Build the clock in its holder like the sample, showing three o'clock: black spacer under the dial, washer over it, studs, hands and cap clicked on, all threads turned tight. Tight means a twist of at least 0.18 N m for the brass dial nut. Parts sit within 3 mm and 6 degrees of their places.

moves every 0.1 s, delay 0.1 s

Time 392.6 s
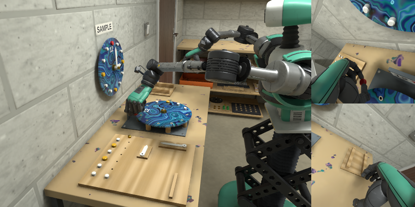C525 R550593563500600500413501550060t515509624i521584626m504585625r488585621l472587609e634552608 L480616472500600500571500570006t518468606i518440608m507455563r490457556l478458551e552550425

L511504547500493500500
L507509529500496500500
L503510513
hold
hold
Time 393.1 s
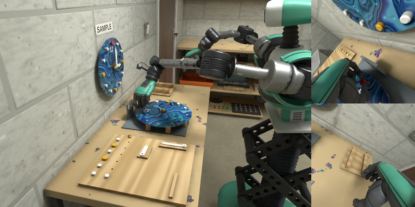C525 R550593563500600500413501550060t515509624i521584626m504585625r488585621l472587609e634552609 L485619493501600500563500578006t518468606i518440608m507455563r490457556l478458551e553556446

hold
hold
L499502501496500502500
L498504502493500503500
L499507503495500503500t500496498i501507496
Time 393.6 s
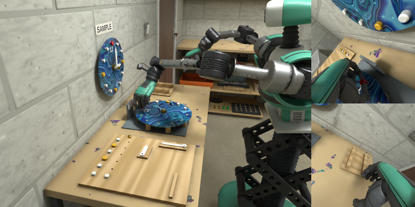C525 R550593563500600500413500550060t515509624i521584626m504585625r488585621l472587609e634552608 L485620493499600498563502578006t518468606i518440608m507455563r490457556l478458551e553556447

L500507501498500501500
L500504499
hold
hold
hold
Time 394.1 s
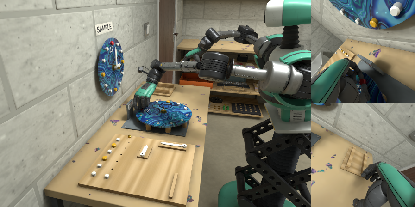C525 R550593563500600500413501550060t515509624i521584626m504585625r488585621l472587609e634552609 L484622493497600494563507578006t518468606i518440608m507455563r490457556l478458551e553558450

Lt500498499i501504498
Lt500501500i500501500
Li500499500
Lt500502500i500498500
Lt500502500i500498500
Lt500503500i500497500
Lt500503500i499496500m500500501r500501501l500500501
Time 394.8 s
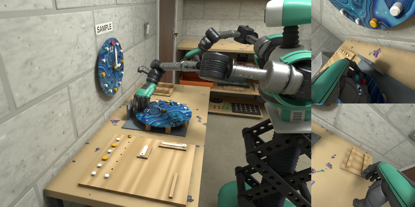C525 R550593563500600500413501550060t515509624i521584626m504585625r488585621l472587609e634552608 L484622493497600494563507578009t518470607i518438608m507455563r490457556l478458551e553558450

Lm500501505r500502504l500502503
Lm500501506r500501503l501502505
Lm500500506r500501506l500501503
Lm500500506l501502503
Lm500500505l501501503
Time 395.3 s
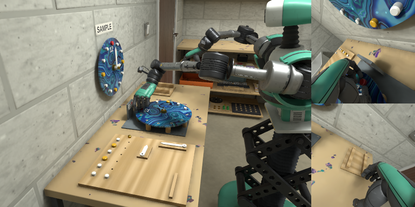C525 R550593563500600500413501550060t515509624i521584626m504585625r488585621l472587609e634552608 L484622493497600494563507578013t518473607i517434608m507456569r490459560l478460555e553558450

L499496499r500500502l501501504
L498490497501500500500r500500502l500500502
L494490493503500499500r500500502l500500502
L490496489505500498500l500500501
L491504490505500498500r500501501
